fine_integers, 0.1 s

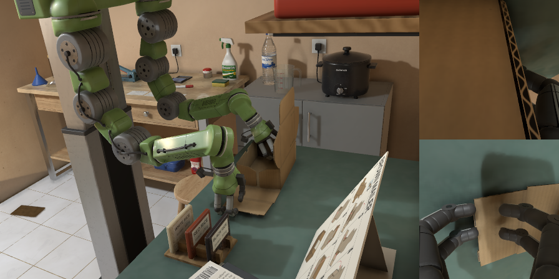R 499 -170 16, -1 26 -97, -3 97 26, 27, tips 19 -23 132, 18 20 130, -18 21 130, -18 -23 132. L 543 184 17, 57 8 -82, -6 100 6, 5, tips 19 11 129, 18 -10 129, -18 -10 130, -18 11 130. Base. Camera 911 -1050 672, -43 81 -41, 90 43 -9
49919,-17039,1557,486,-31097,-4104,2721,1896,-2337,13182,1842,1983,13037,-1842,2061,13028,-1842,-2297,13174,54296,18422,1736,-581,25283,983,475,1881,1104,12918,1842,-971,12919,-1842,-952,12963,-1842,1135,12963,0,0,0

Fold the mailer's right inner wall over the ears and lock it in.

49875,-16204,3603,506,-31066,-4178,2263,1902,-1844,12989,1842,2008,13049,-1842,2069,13021,-1842,-1939,13019,54254,18467,1151,-528,25153,915,0,1868,424,12543,1842,318,12058,-1842,346,12088,-1842,-161,12352,21,4,-4
